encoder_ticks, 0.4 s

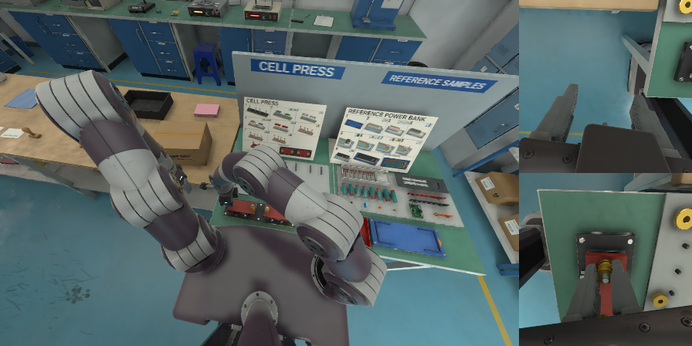R joints -60 42 30 76 0 32 138, 285 195 903, 0 0 -100, 98 20 0, 18. L joints 43 24 8 129 0 18 -52, 281 393 991, 1 0 -100, -16 -99 -1, 67. Torso joints 779. Base. Camera 9 14 1640, 52 9 -85, 16 -99 0
1370,2522,2390,2911,2049,2413,3615,18,2533,2323,2143,3519,2048,2249,1457,67,779,0,0,2048

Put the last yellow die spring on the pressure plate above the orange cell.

1370,2536,2394,2904,2049,2402,3615,13,2533,2323,2143,3519,2048,2249,1457,67,779,0,0,2048
